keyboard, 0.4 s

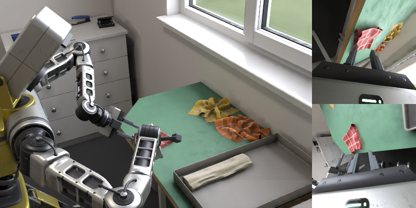R -52 780 1035, -1 73 68, 28 66 -70, 27. L -131 809 1181, 75 63 20, 46 -72 52, 38. Base. Camera 875, -3 50 86, 100 5 0

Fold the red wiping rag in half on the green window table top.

R> d7 f7 w20 k8 e10 j8 x6 L> d9 r2 w12 k11 e5 j3 z5
